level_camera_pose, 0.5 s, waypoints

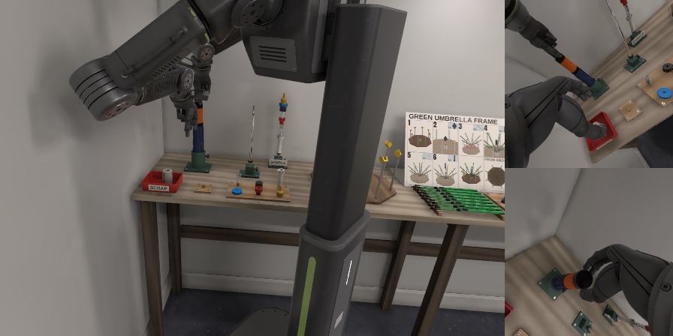R -187 273 1250, 2 98 -21, -13 21 97, 31, tips 6 17 104, 20 62 105, 5 60 105, -8 34 49, -18 33 44. L -179 314 1020, 0 100 0, -5 0 -100, 60, tips 13 -3 104, 20 -75 105, 6 -75 105, -9 -33 56, -18 -33 50. Base. Camera 545, 2 39 92, 100 -6 0
R453568563502598479487521597031t500500500i500500500m500500500r500500500l500500500 L455578505500600500495500400060t500500500i500500500m500500500r500500500l500500500 B500500500

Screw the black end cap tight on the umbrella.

R462552551506598480474521594081t506473500i500526499m500528500r500500505l500500504
